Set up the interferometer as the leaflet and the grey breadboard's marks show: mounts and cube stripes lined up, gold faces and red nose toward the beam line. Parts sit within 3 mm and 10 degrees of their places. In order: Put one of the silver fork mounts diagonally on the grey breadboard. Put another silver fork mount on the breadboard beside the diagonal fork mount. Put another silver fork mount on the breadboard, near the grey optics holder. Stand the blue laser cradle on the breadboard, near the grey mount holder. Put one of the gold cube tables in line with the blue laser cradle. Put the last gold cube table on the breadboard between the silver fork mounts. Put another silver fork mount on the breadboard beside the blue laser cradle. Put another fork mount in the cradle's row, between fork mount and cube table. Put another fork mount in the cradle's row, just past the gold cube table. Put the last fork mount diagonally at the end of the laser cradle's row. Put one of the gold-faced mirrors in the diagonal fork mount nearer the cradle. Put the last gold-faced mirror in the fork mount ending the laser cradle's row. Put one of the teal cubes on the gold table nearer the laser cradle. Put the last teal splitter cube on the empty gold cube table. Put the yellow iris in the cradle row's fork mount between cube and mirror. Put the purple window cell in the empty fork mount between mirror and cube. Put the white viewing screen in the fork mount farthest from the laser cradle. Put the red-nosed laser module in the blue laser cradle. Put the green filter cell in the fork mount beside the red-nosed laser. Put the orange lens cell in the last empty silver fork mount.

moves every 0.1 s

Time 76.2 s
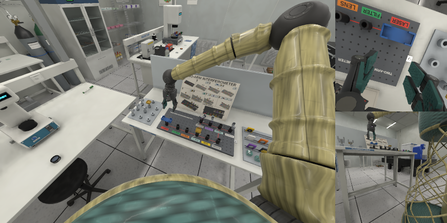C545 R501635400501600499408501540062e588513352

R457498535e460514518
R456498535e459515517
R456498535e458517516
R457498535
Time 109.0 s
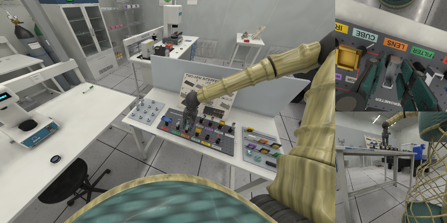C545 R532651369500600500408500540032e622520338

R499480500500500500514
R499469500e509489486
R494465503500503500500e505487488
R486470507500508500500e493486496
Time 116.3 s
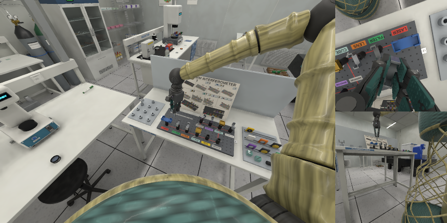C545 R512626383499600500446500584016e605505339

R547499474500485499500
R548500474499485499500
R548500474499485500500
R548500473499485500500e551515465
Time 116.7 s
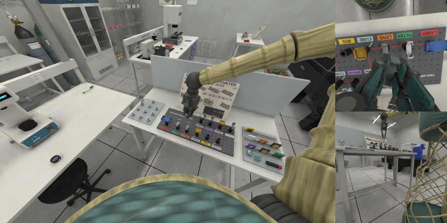C545 R532626372499600500428499570016e627508326

R548499473499484499500e551518462
R547499474500484499500e549520459
R546500475500485499500e548524456
R543502476499487499500e543527458
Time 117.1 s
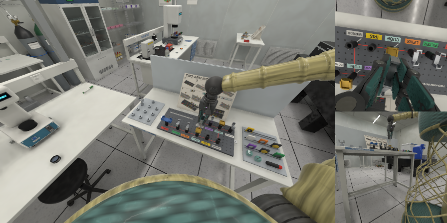C545 R553625361499600501414499551016e650518308

R537507479499489499500e535528465
R525516487499492499500e522522480
R514524493500496499500e510516494
R506524497500498499500e502509503
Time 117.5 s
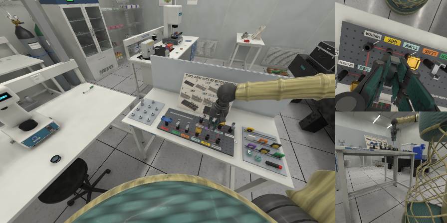C545 R564632355499600500409499541016e660528298

R502518499e498504506
R500511499e498503505
R499505500e499503503
R499502500
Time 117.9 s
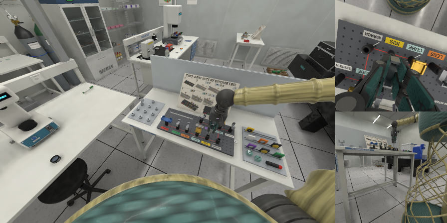C545 R565638355500600500408500540016e660529300

hold
hold
hold
R500503499
R500507499
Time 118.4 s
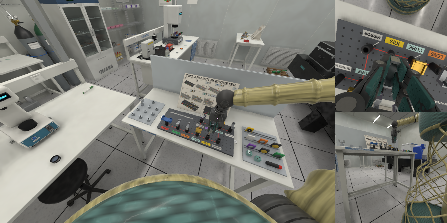C545 R565638355499600500408500540016e660530300

R500514500
R499519500
R499521500
R500520500e497507509
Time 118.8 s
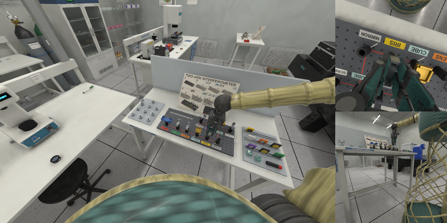C545 R565646354500600500408500540016e658530304

R500515500e498507507
R500510500e498505505
Re499502502
hold
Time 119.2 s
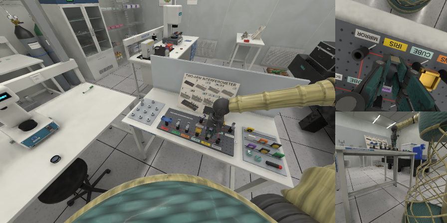C545 R565651355500600500408500540016e658532306

hold
R500501500500500499516
hold
R499500500
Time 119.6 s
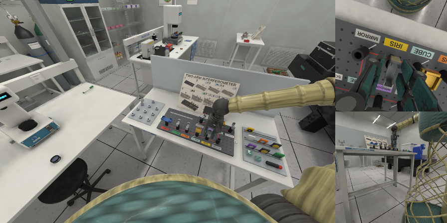C545 R565651354500600500408500540032e657532307

hold
R499496499
R499491499
R499481500500500500514
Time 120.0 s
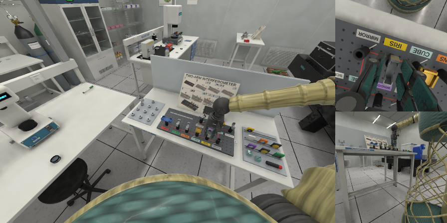C545 R565648354500600500408500540032e657531306

R499469501500501500500e508494484
R494465504500503500500
R486470509500505500500
R474480518500509500500
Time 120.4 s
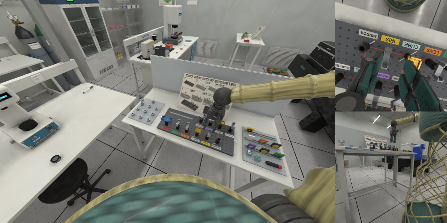C545 R561635358500600501411500545046e657526303

R463490526499513500500e461474539
R456497530499515500500e454477547
R453499532500516500500e451480546
R453499533501516500500e450485543
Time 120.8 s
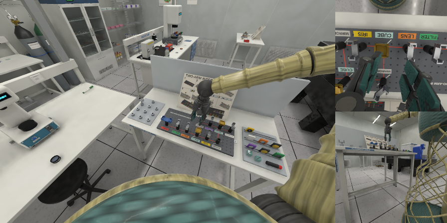C545 R542634370501600499423501564046e638516321

R453499533501517500500e451489539
R453499532500517501500
R454500532500516501500
R454499533501516501500e452496529
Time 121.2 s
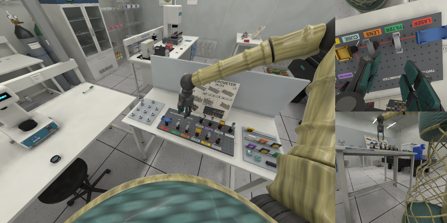C545 R522633384501600499441501581046e616511337

R453499533501517501500e453499527
R453499533501517500500e453501525
R454500533501517500500e452503524
R454500533501517501500e453504521
